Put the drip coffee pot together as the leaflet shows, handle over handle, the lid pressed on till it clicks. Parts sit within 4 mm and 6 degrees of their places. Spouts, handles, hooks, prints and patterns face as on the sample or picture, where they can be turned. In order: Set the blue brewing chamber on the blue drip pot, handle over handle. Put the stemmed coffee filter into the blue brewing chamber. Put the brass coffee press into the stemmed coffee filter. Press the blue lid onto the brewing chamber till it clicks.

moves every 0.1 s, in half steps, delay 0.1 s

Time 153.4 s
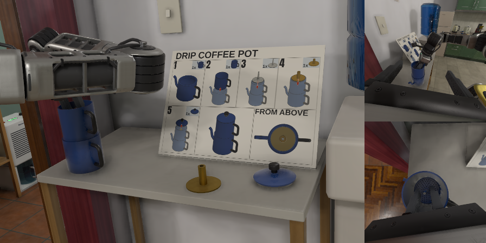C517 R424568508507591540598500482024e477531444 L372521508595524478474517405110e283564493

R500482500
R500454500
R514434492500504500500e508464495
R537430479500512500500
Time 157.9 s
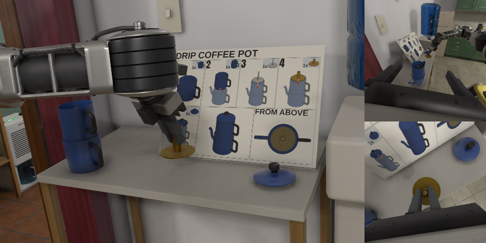C517 R485575473528591530574500433017e486520386 L372521508595524478474517405110e283564493

R426442545500478500500e512514555
R425442543500478500500e511510564
R425442543500480500500e508506569 Le498498499
R425442543500480500500
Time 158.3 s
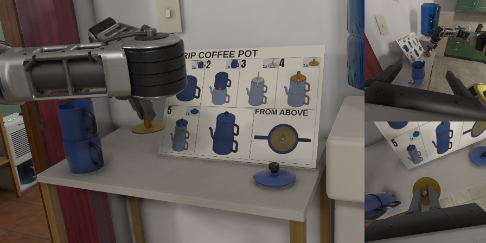C517 R469562482522591534584500446017e488522399 L372521508595524478474517405110e282563492

R426444545500480500500
R424446544501482503500
R422452545502482501500
R419458546500480500500
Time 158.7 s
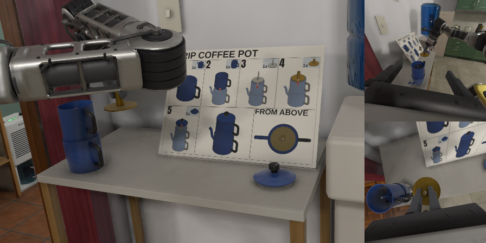C517 R452551492517591537591500459017e487522419 L372521508595524478474517405110e282563493

R415470548500478500500e476486594
R410482549500478500500
R412496546502478501500
R421508542502480501500
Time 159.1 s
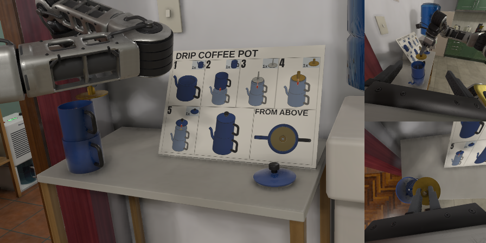C517 R433546502511591539597500474017e481520439 L372521508595524478474517405110e282563493

R439520532500486500500
R461526520500490500500
R482522510
hold
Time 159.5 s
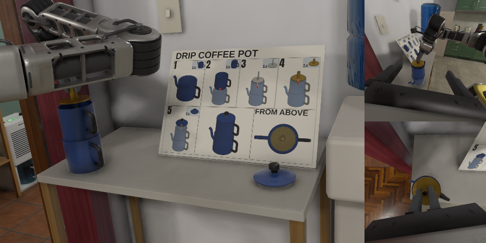C517 R424551507508591540598500482017e476522446 L372521508595524478474517405110e282563493

hold
hold
R500504500
R501510498
R501516498
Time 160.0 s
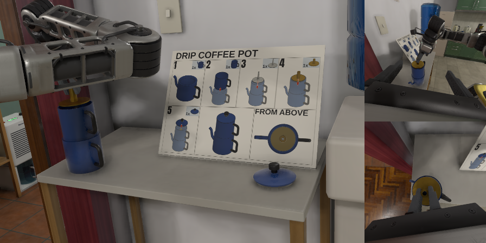C517 R423552508507591540598500482017e476523446 L372521508595524478474517405110e282563493

R500520500
R500524500
R500530500
R500538500
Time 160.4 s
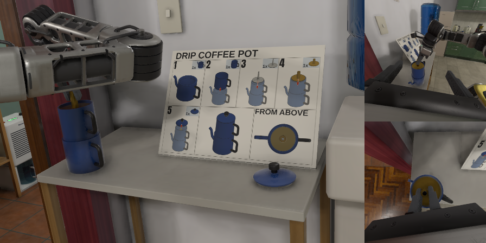C517 R424557508507591540598500482017e477526446 L372521508595524478474517405110e282563493

R500544500
R500538500
R499532497
R498522499
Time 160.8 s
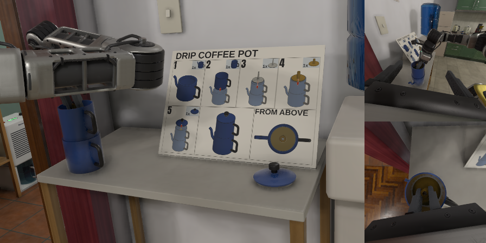C517 R424566508507591540598500482017e477530444 L372521508595524478474517405110e282563493

R500514500
hold
hold
R500502500500500500510
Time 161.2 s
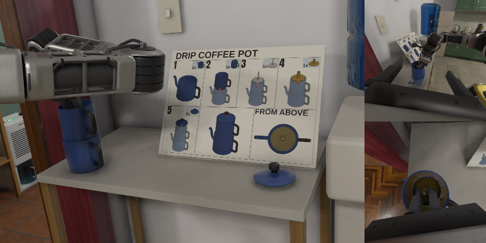C517 R423568508507591540598500482017e477531444 L372521508595524478474517405110e282563493

hold
hold
hold
R500494500
R500470500
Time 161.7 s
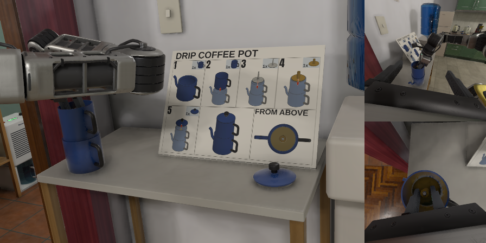C517 R423568508507591540598500482027e477531444 L372521508595524478474517405110e282563493

R504444498
R525430490500506500500
R552434481498512499538
R579458472497518501500e530472446
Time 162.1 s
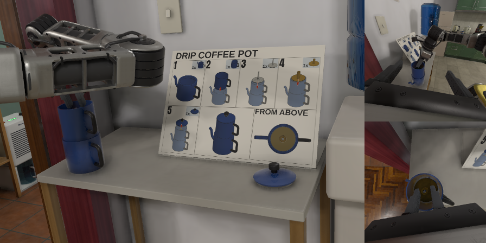C517 R427556506509591540598500479027e479525442 L372521508595524478474517405110e282563493

R595486466499522502500
R603508461500524500500
R603520461498524499500
R600526462497524501500
